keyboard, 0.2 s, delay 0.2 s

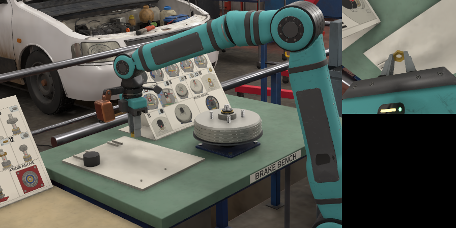R -148 606 1748, 0 100 0, 49 0 -87, 26. Camera 1466, -2 30 95, 100 5 0

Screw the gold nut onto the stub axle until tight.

> d31 r32 s1 x6
